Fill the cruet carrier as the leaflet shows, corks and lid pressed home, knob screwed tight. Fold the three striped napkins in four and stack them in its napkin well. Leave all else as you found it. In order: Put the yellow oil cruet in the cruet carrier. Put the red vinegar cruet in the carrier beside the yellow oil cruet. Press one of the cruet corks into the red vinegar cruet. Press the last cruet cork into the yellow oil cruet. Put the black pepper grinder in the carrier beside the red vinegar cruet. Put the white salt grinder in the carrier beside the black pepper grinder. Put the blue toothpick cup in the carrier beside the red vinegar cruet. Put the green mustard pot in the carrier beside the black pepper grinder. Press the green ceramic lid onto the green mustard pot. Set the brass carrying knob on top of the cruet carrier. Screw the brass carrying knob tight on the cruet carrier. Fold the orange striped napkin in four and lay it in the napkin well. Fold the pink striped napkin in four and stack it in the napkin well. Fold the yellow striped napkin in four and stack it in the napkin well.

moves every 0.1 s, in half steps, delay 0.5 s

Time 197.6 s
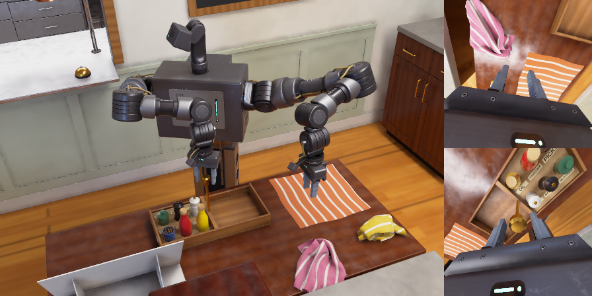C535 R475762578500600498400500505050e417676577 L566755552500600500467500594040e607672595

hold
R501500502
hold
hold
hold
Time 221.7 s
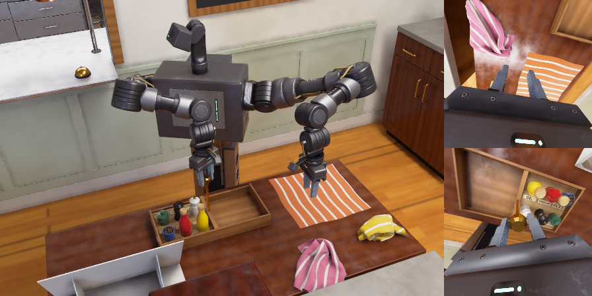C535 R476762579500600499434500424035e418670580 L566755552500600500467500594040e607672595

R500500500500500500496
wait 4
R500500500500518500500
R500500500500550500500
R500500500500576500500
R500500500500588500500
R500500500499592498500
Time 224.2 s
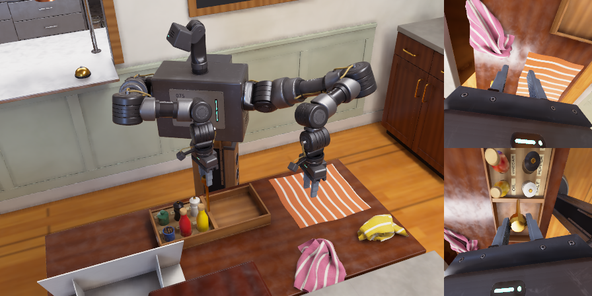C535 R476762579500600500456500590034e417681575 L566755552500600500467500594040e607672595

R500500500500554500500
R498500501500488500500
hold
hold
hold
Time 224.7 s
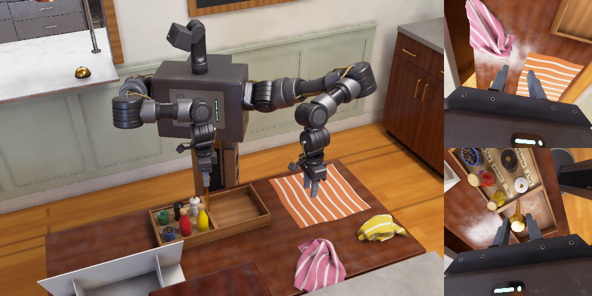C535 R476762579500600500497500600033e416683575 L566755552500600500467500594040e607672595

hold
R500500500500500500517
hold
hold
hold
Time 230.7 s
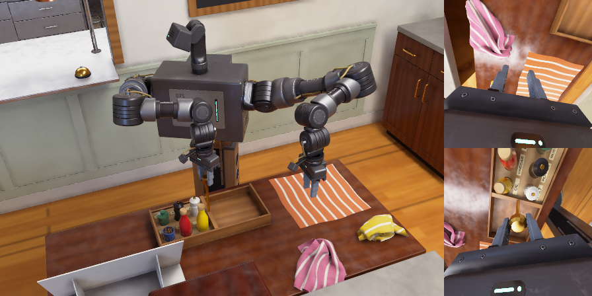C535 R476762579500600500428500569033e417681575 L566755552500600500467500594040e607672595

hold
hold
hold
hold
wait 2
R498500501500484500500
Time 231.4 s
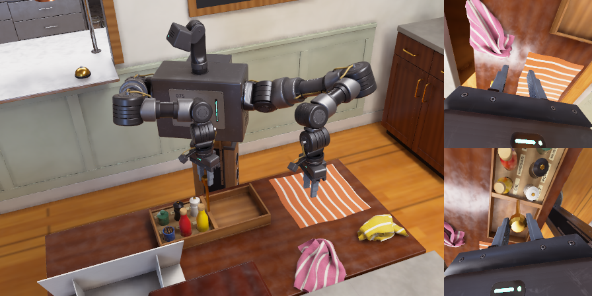C535 R476762579500600500426500568049e417681575 L566755552500600500467500594040e607672595

R498500501500454500500
R500500500500446500500
R500500500500464500500
hold
hold
hold
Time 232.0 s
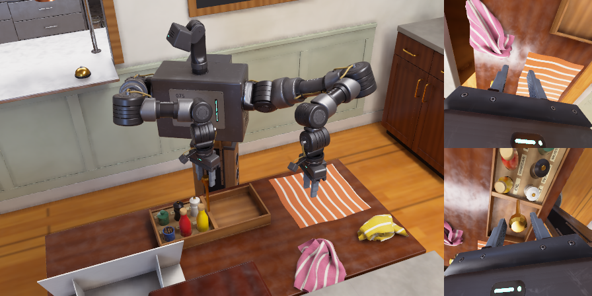C535 R476763579500600500419500558050e417680575 L566755552500600500467500594040e607672595

hold
R499498498500500500460
R500498500500500500460
R500500500500500500460
R498500501500500500465
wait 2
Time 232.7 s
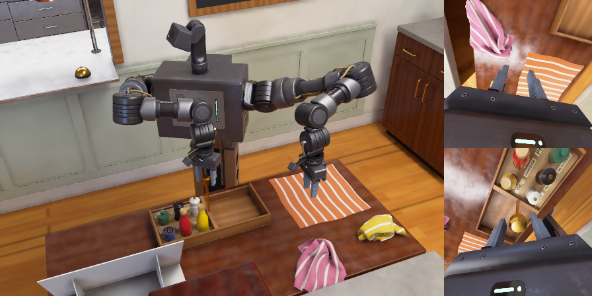C535 R476763579500600499411500545049e417680576 L566755552500600500467500594040e607672595

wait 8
R500500500500504500500
R500500500500514500500
R498500501500522500500
R498500501500526500500
R500500500500496500500
R499500498500488500500
hold
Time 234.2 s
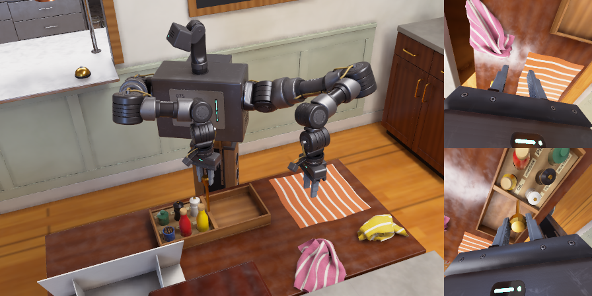C535 R476762578500600500411500546032e417680576 L566755552500600500467500594040e607672595

hold
hold
R499500498500498500517
hold
hold
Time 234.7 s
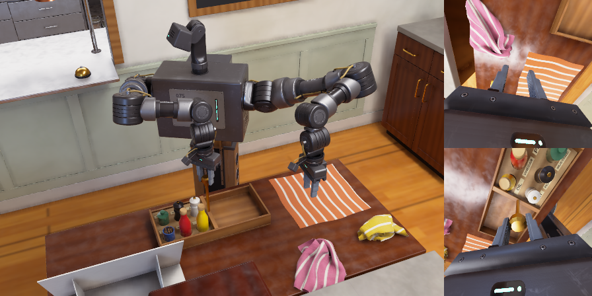C535 R476762579500600499412500548033e417680576 L566755552500600500467500594040e607672595

hold
hold
hold
hold
R501492502e501486504 L492498499500502500510
R500482500e501472510 L483498499500504500500
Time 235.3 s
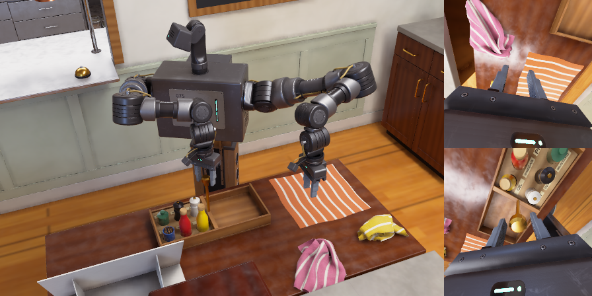C535 R475762578500600500412500548050e417680576 L566755552500600500467500594040e607672595

R498464501e498450520 L468496496500508500500
R498450501e496438527 L456496495500510500500
R494444500500502500500e495430531 L447494493500512500500
R490448495500508500500e489434530 L444494495500512500500
R481464490500518500500e481448524 L442494494500514500500
R471478485500528500500e472472513 L444494493500514500500
R462492480500534500500e463490503 L443494491500514500500e466492469
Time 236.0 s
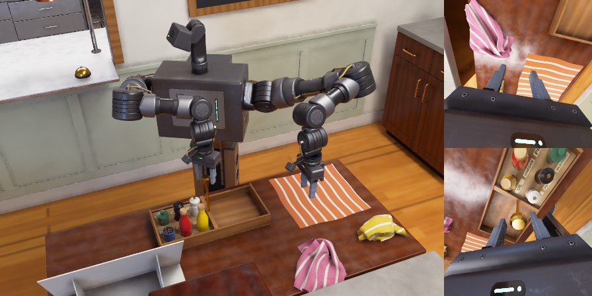C535 R476758578500600499412500548050e416672579 L563755552500600500470500595050e604669592

R458498475502538499500e460492502 L441494492500514500500e469500466
R457500474502540499500e461486507 L441494492500514500500
R455498475500540500500e463488505 L444494493501514502500
R457498477500540500500e462498501 L445494494500512503500
R457500477500540500500 L444492493498512501500
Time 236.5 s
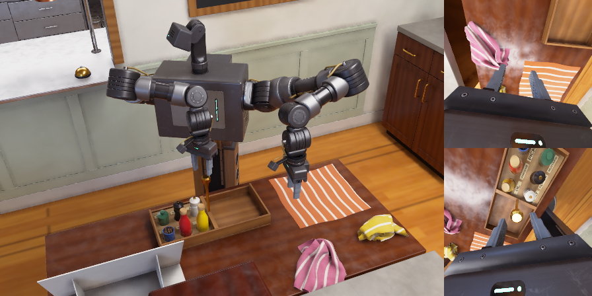C535 R472749577499600499419500559050e412662584 L549753550500600500481500598050e595665585

R457500477500540500500 L444494493500514500500
R455500475500540500500 L443494491500514500500
R455500475500540500500 L442494494500514500500
R457500477500540500500 L442494494500514500500
R458500478498540501500e470494507 L445494494500514500500
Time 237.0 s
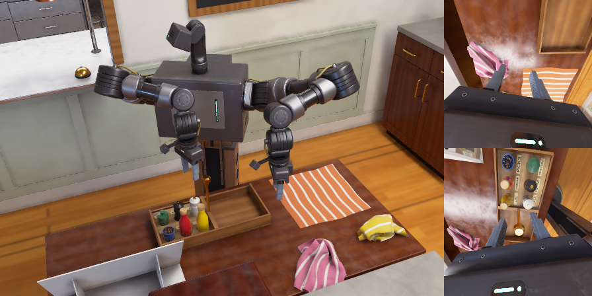C535 R461748571500600500443500582050e402661584 L536752549500600500492500600050e585663578

R457500477500540500500e475484514 L444494493500514500500
R457500477500540500500 L444494493498514501500
R457498477500540500500 L444494493500512500500
R458500475500540500500 L447494493500512500500
R461500476500536500500 L448494494500512500500e453488488
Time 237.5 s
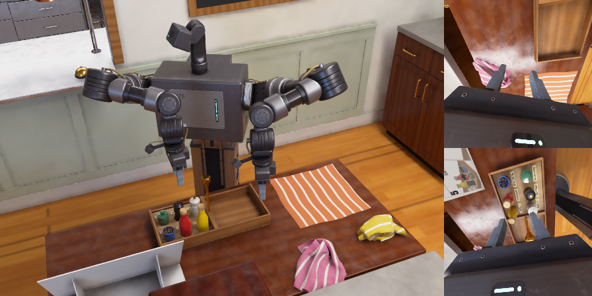C535 R451749565500600500473500596050e393662584 L522751547500600501503499600050e573660572

R469500482500528500500 L459496495500510503500e465490493
R481500490498520501500 L473496496501506502500e476494497
R492500496 L489498499
hold
R500498500
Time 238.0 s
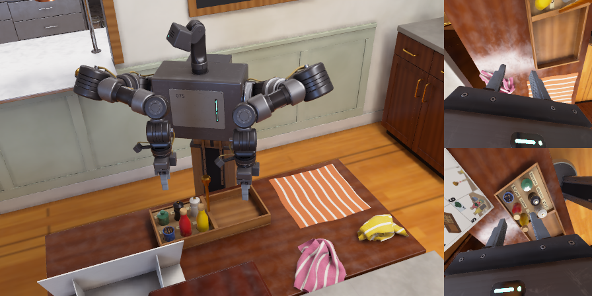C535 R440749559500600500506500600050e386662586 L509749545500600500514500599050e562658568

hold
hold
B500500498
B499500490
B497500479
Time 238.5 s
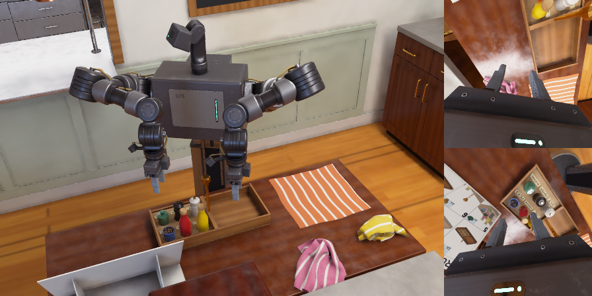C535 R437749557500600500518500598050e384662586 L504749545500600501518499598050e558657567

B496500468
L494498502 B495500458
L496498501499502498500 B494500448
R496500501 L496500501 B493500439
B492501433
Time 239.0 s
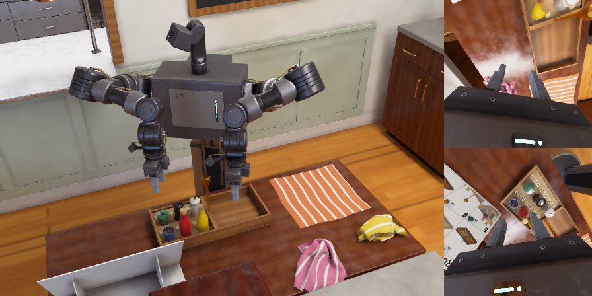C535 R435749558499600500519500598050e382662589 L502749545500600501520499598050e556657565

L498500501 B491501426
B490501422
B490501420
R500498503 B490501419
R500498503500502500500 B490501419
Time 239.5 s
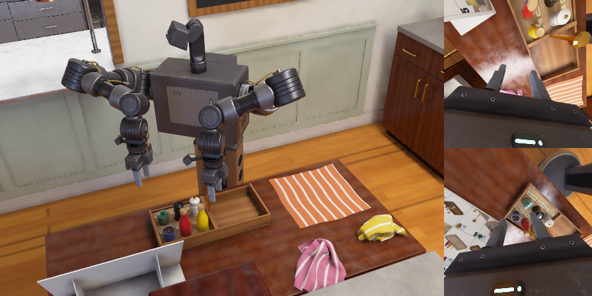C535 R416749570500600500536500593050e369662612 L480749544500600500537499593050e534657555

B490501420
R501500502 B491501424
B492501428
R502500499 B492501434
B493501442
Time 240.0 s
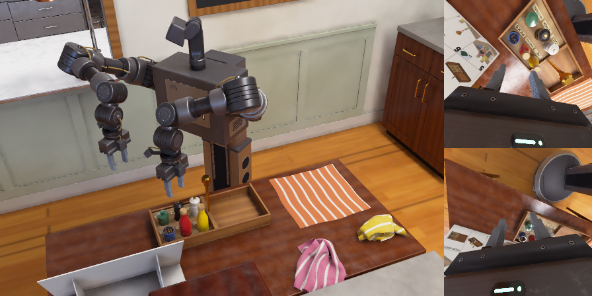C535 R391749596500600500561500579050e358662650 L444749553501600500562499578050e499657547

B494500451
R503500497 B495500460
L503500497 B497500471
R502500496500498500500 B498500481
B498500491
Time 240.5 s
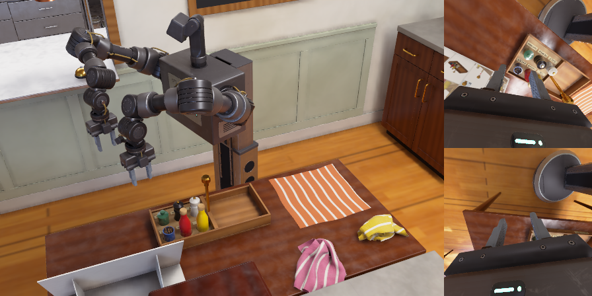C535 R375749625500600500580500559050e357662684 L416749569501600500581499559050e468657549

B492500498
B481500501
B466500501
L510494505 B453500502
B444500501
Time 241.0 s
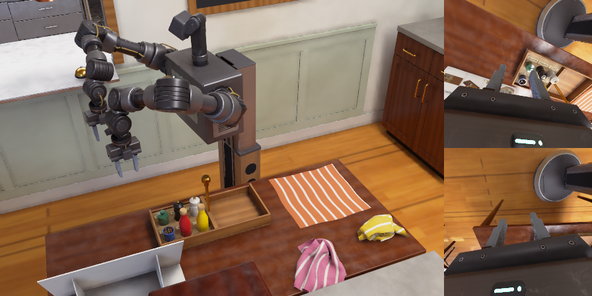C535 R371749638500600500586500550050e360662697 L405749578501600500587499549050e457657551

R510494505 L510494505 B439500501
B437500501
B440500501
B447500500
B457500500
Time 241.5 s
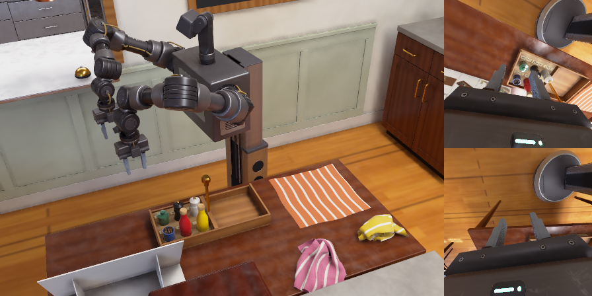C535 R384749645500600500586500550050e376662706 L418749586501600500587499549050e474657561

B469500500
B484500500
B496500502
B500500507
B500500514
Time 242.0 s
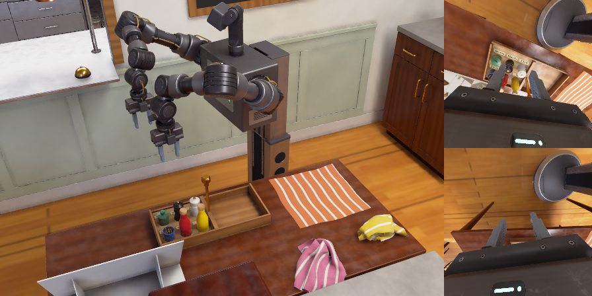C535 R412748661499600500586501550050e401662720 L446748601500600500587500549050e499657575

B499500523
B498500531
L507498499501498502500 B497500539
R503500497 L503500497 B497500545
R499502496 B497500552
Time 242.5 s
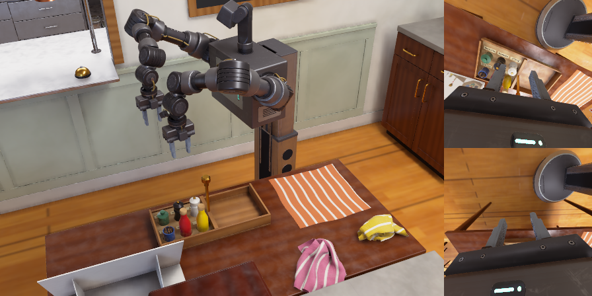C535 R417749662500600500586500552050e405662720 L452749603501600500586499551050e506657577

B496500558
B496500564
R504498502 L504498502 B495500570
B495500575
B495500577
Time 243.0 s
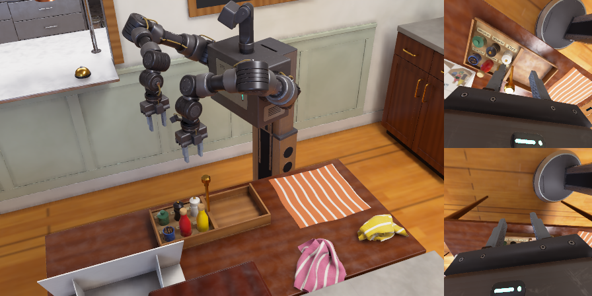C535 R426749649500600500578500563050e406662702 L468749595500600501578499562050e527657575

B495500581
B495500583
B495500585
B494500586
L501500502 B494500588
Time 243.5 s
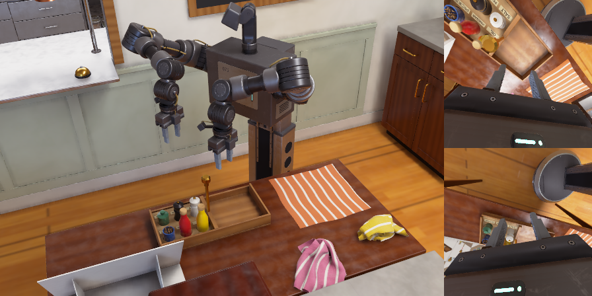C535 R446749627500600500560500580050e413662673 L500749585500600501561499580050e563657581

B494500587
B495500585
B495500583
B495500582
B494500579
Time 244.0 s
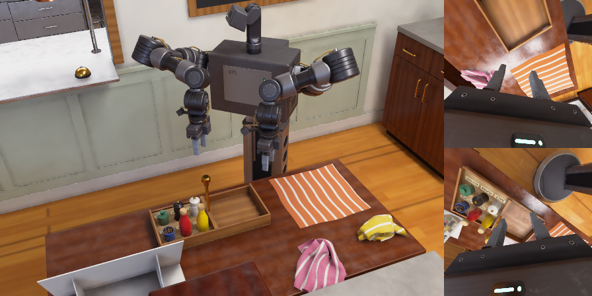C535 R477749607500600500533500594050e432662642 L541749584500600501534499594050e603657600

B495500575
B495500570
B496500564
B496500558
B496500552
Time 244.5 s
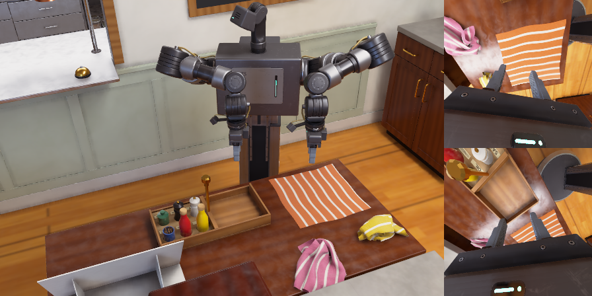C535 R512749599500600500503500600050e459662618 L580749596499600501504499600050e634657629

L497498500 B497500545
L497498500 B497500538
R497500500 B498500531
B498500524
L497500500 B499500515
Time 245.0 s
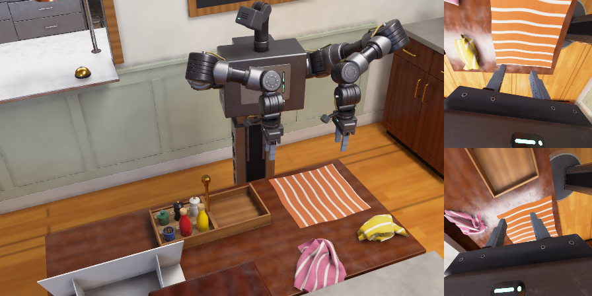C535 R540749600500600500479500598050e483662606 L607749613499600500480499598050e651657657

R497500500 L496500498 B499500507
hold
hold
hold
hold
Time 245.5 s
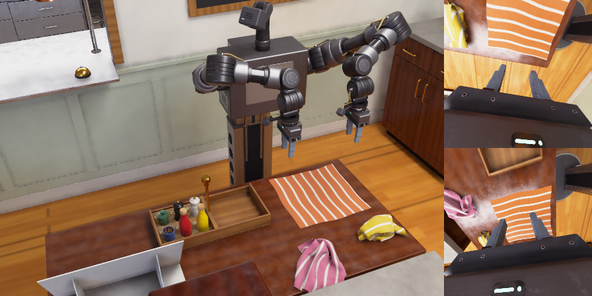C535 R554749603500600500468500595050e494662602 L619749624499600500468499595050e656657671

hold
R500512500 L500512500
R498528501 L498528501
R498556501 L498556501
R500578500 L498576501
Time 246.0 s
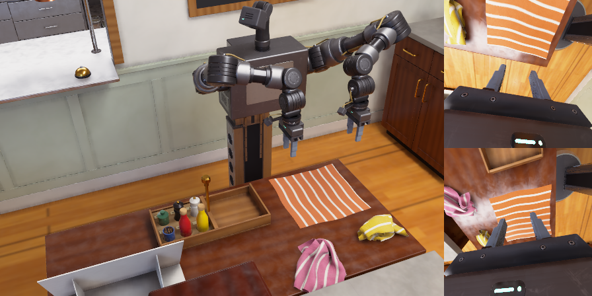C535 R554749603500600500467500594050e495662602 L619749625499600500467499595050e656657671

R500594500 L498592501
R500598500 L498598501e506558464
R500598503 L498600501e503560463
R498598504 L497598503499498498500e503562463
R498600504 L497600503
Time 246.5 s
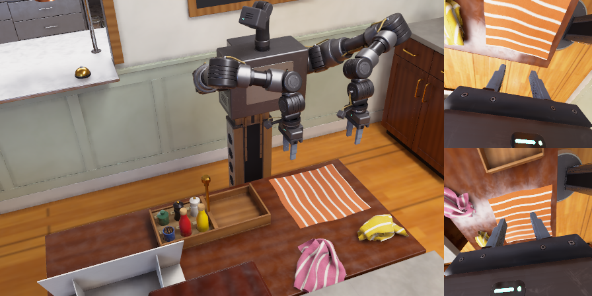C535 R554756603500600500467500594050e496668599 L619756625499600500468499595050e657663667

R498600501e518566487 L498600504e514590470
R500600500 L500600503
R501596502 L500596503
R500586503 L498586501e504584483
R497576503 L497576503e508584491
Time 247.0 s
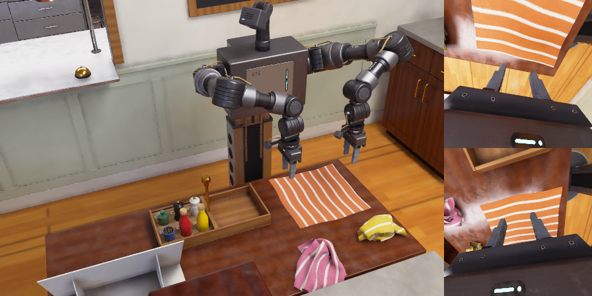C535 R554779604500600500467500594050e500685594 L618779626500600500467499594050e658678658

R498560501 L498560501e506564495
R500548500 L498548501e502544496
R500532500 L500532500e495524494
R500520500 L498522501
R500508500
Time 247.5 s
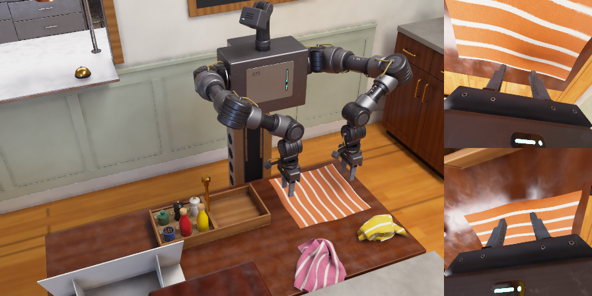C535 R554802604500600500467500594050e504701592 L618802626500600501467499594050e660699653

hold
hold
hold
L500500500
hold
